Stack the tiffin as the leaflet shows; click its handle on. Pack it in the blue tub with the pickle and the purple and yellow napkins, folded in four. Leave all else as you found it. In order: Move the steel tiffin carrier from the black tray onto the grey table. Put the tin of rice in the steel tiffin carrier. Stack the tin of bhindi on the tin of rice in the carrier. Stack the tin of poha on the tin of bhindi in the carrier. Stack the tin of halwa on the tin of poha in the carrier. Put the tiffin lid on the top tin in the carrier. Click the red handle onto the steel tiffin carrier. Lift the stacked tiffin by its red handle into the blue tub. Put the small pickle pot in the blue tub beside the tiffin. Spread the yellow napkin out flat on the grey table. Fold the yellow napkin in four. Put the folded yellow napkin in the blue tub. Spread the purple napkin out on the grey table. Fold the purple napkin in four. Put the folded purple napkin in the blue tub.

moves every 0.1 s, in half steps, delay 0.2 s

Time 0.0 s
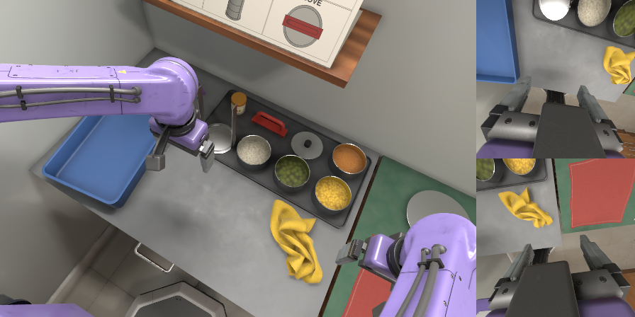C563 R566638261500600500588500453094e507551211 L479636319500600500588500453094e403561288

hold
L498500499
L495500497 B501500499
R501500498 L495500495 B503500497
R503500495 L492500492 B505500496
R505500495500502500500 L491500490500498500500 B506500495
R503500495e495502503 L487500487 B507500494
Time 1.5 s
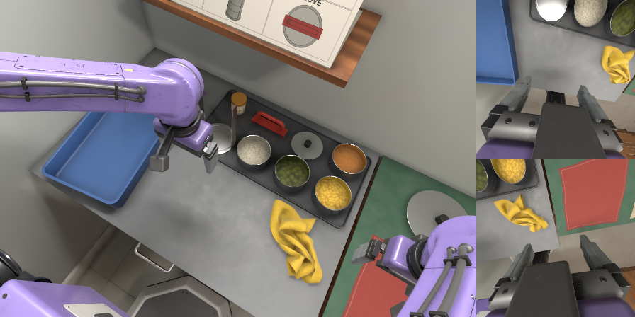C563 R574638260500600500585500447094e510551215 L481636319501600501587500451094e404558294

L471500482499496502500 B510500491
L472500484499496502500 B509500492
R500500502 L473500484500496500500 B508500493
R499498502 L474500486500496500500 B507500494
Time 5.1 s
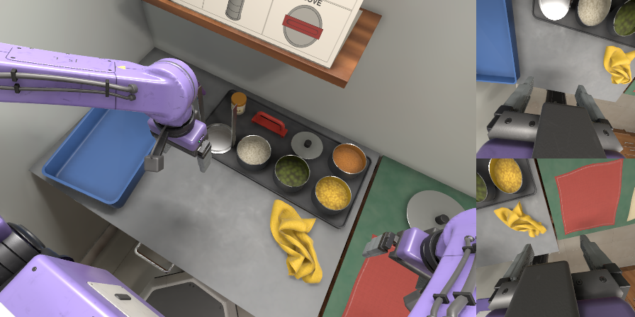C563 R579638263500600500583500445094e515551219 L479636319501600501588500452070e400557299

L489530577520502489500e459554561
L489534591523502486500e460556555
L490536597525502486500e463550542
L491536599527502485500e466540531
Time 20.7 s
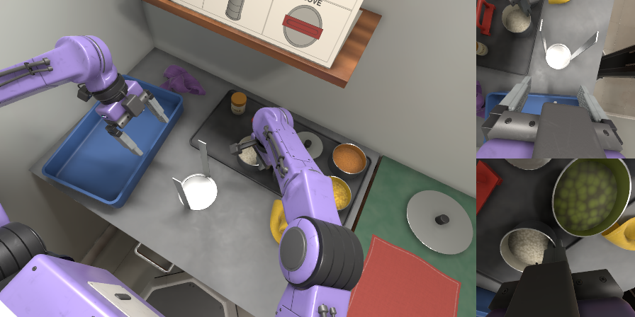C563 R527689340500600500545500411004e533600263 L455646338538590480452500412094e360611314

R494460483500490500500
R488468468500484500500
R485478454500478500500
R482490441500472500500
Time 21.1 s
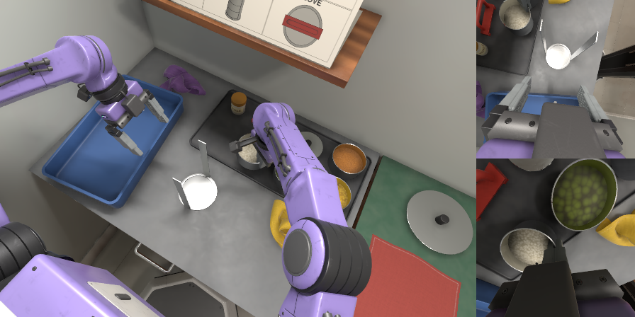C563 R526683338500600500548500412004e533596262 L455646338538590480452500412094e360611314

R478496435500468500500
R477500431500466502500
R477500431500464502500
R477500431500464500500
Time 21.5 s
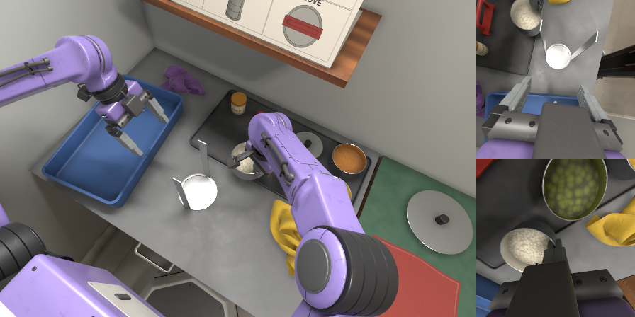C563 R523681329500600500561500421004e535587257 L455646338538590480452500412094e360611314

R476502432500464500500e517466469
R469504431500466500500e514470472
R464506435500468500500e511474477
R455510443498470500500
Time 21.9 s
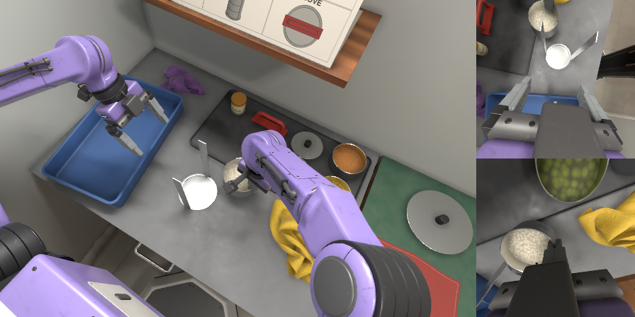C563 R519682318500600501576500435004e537579252 L455646338538590480452500412094e360611314

R452510454498474500500
R451512468498480500500
R457510484500486502500
R468506495
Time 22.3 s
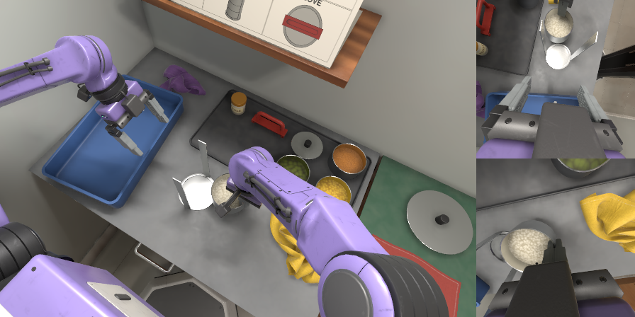C563 R512684308500600500586500449004e538575249 L455646338538590480452500412094e360611314

R478504503
hold
hold
hold
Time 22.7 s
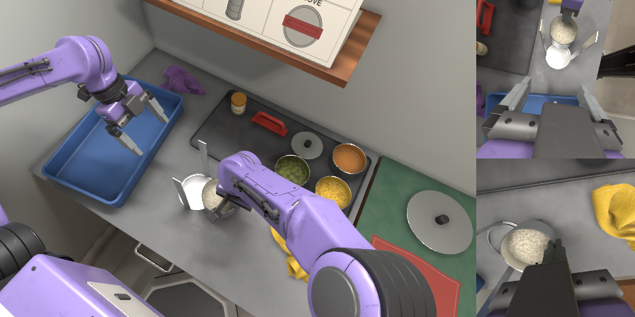C563 R507685307500600500588500453004e535575250 L455646338538590480452500412094e360611314

hold
R496498501500498500500
R491498504
R483500508
R477500514500496500500
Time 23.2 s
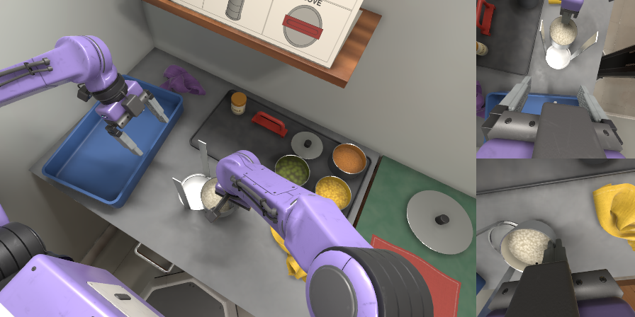C563 R507685308500600500588500453004e535576250 L455646338538590480452500412094e360611314

R467500518
R462500521500494500500
R459502524502494501500
R459502524502492501500
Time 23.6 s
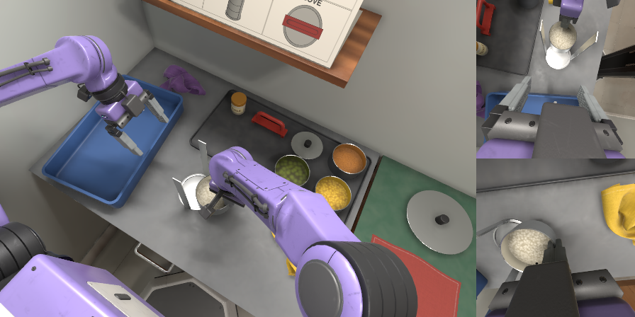C563 R502685310500600500589500455004e532577252 L455646338538590480452500412094e360611314

R459500524502492501500
R460500522500494500500e480522519
R461504519500494500500e486524518
R469506518e494526516
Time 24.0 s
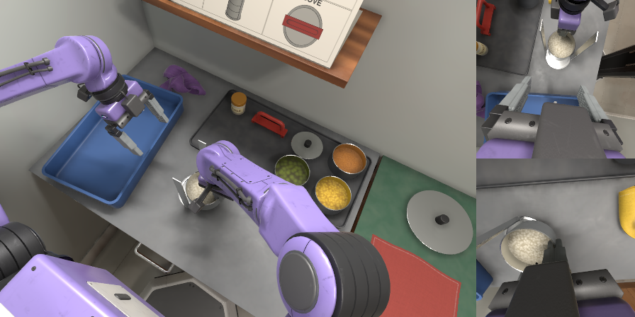C563 R496685314500600500591500459004e528579255 L455646338538590480452500412094e360611314

R479508513e499524515
R487510507500498502500e505520511
R493508504e506514507
R498506500e503508505
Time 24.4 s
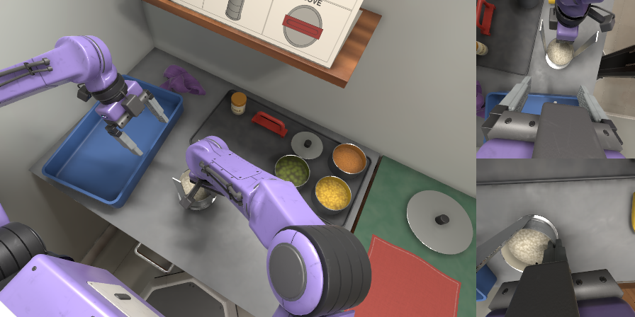C563 R491687317500600500592500461004e526583258 L455646338538590480452500412094e360611314

R500502500e502502501
Re502502501
hold
hold
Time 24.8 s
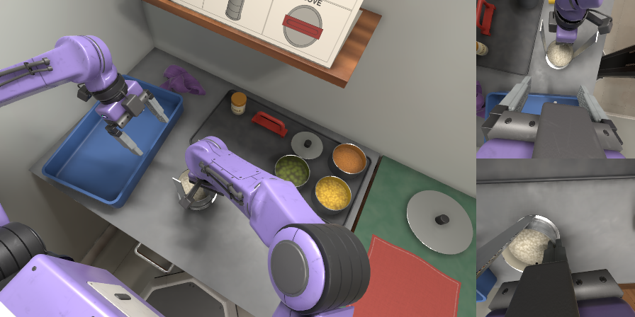C563 R490688317500600500592500461004e527585258 L455646338538590480452500412094e360611314

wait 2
R500500500
R500502500
R500504500
R500506500
R500506500
Re509510504
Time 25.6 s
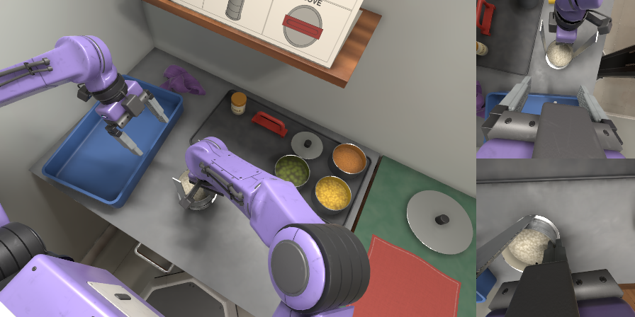C563 R490688317500600500592500461004e527586259 L455646338538590480452500412094e360611314

R500504500
R500504500e515514505
R500506500e511512504
Re507508502
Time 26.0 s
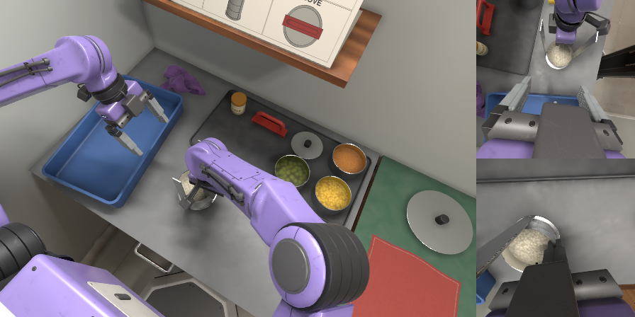C563 R490689317500600500592500461004e528587259 L455646338538590480452500412094e360611314

R500498500
hold
hold
hold
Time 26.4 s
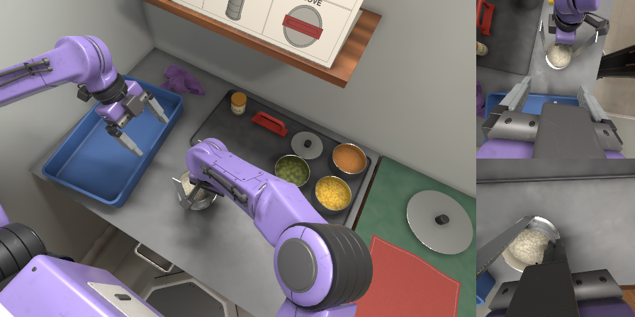C563 R490690317500600500592500461004e529588259 L455646338538590480452500412094e360611314

hold
hold
R500500498500500500515
hold
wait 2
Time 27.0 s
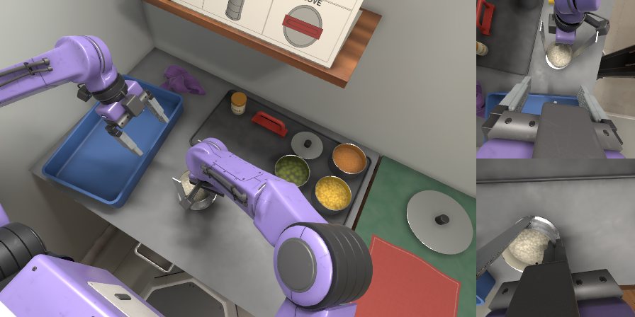C563 R490690317500600500592500461012e529588259 L455646338538590480452500412094e360611314

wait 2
R500496500
R500488500
R500476500
R502466500
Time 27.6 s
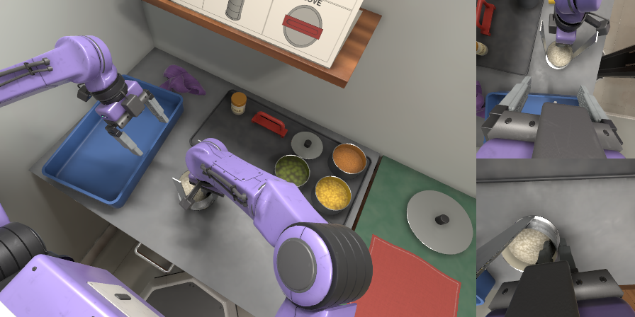C563 R490690317500600500592500461019e529588259 L455646338538590480452500412094e360611314

R506460499
R516456496500502500500
R530458489500506500500
R549462482500508498500
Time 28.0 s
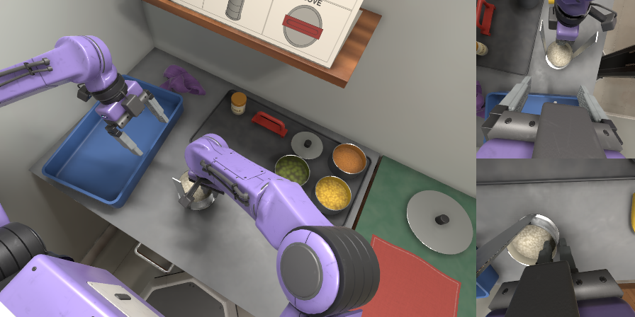C563 R491684317500600500592500461019e529585258 L455646338538590480452500412094e360611314

R569468477500512498500
R583476476500516500500
R592484482498520500500e553482465
R597488491498524500500e550490469
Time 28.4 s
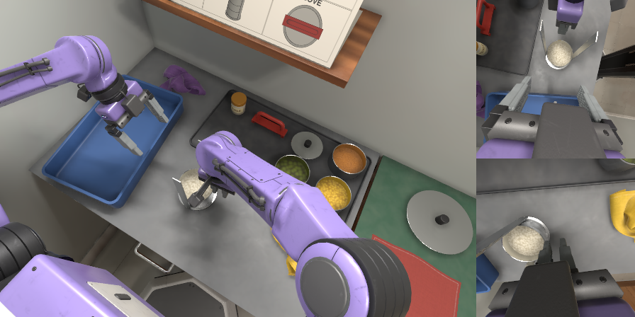C563 R497678315500600501591500458019e533580253 L455646338538590480452500412094e360611314

R599494503498530500500e544498477
R598496514500532500500e537504483
R599498519500536498500e532508488
R600500521500536498500
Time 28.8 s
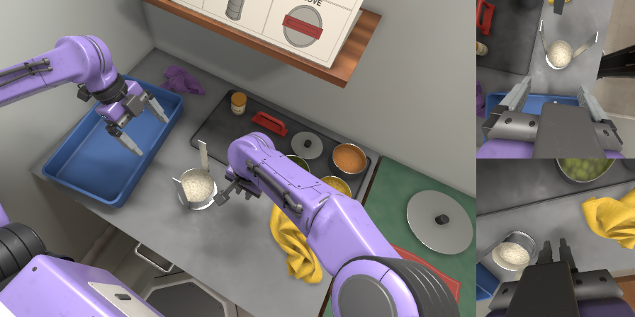C563 R515676313500600500583500444019e542577248 L455646338538590480452500412094e360611314

R600500521500536498500
R600500521500536500500
R600500523500536500500
R598500522500536500500
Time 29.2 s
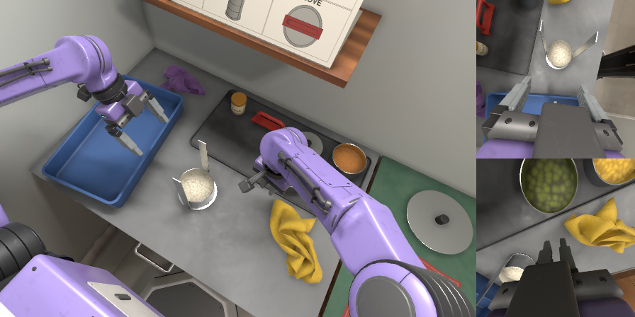C563 R529676317500600500572500430019e547579246 L455646338538590480452500412094e360611314

R593504521502534500500
R585508519501530498500
R565520515501524498500e518530508
R545530510500516500500
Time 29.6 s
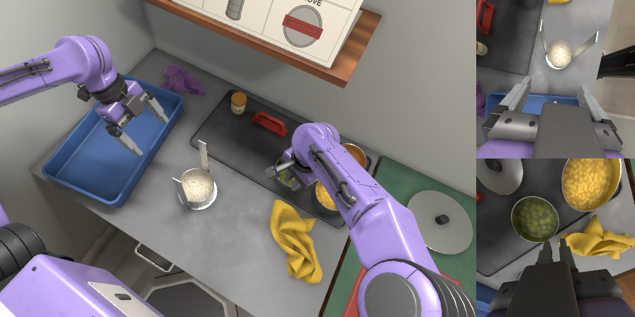C563 R547676321500600500554500416019e551582246 L455646338538590480452500412094e360611314

R526542504500510500500
R513548503
R504550501
R500546500
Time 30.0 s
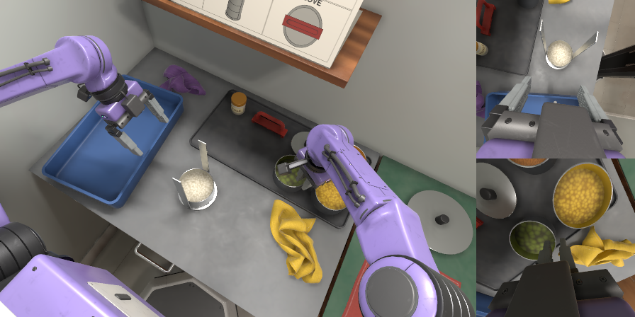C563 R554681322500600500545500411019e554587248 L455646338538590480452500412094e360611314

R498534500
R498524500
hold
hold
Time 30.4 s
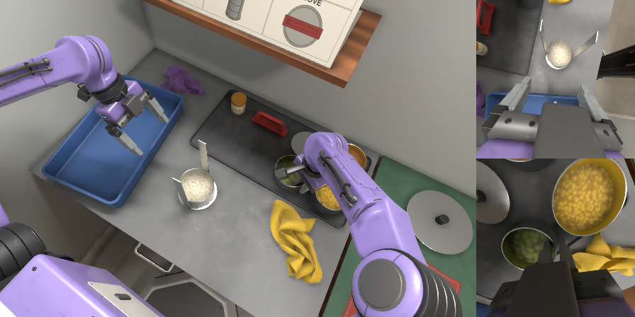C563 R555689323500600500545500411019e554591250 L455646338538590480452500412094e360611314

hold
hold
R500500500500500500482
hold
hold
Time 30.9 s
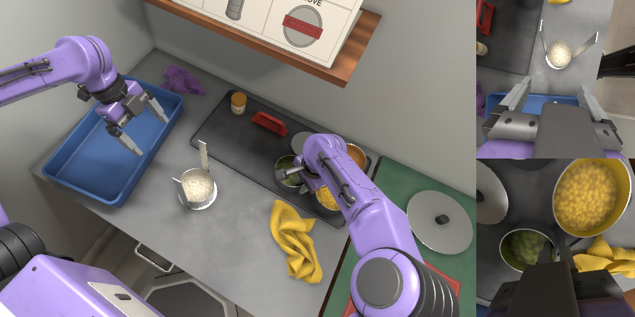C563 R555690323500600500545500411019e553592250 L455646338538590480452500412094e360611314

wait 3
R500496498
R500490498
R500478500
R500466500
